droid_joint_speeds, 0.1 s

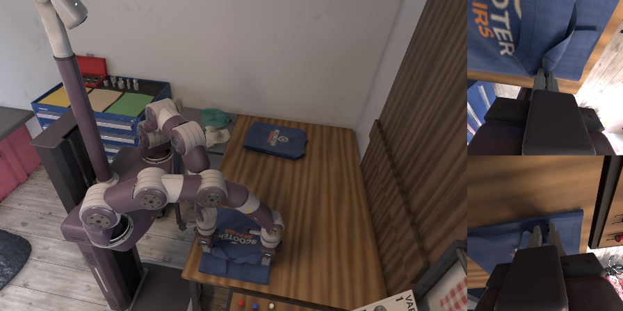R joints -17 68 15 56 0 41 17, 552 -37 843, 0 0 -100, -1 -100 0, 18. L joints -41 37 41 91 -1 11 41, 320 -33 843, 0 0 -100, -1 -100 0, 7. Torso joints 780. Base. Camera 511 -677 1865, -12 76 -64, 98 18 3

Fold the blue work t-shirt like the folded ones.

[0.10, -0.06, 0.02, 0.06, -0.02, 0.01, -0.09, 0.40, -0.12, 0.06, -0.07, -0.11, -0.02, 0.12, 0.15, 0.50, 0.000, 0.000, 0.000, 0.00]
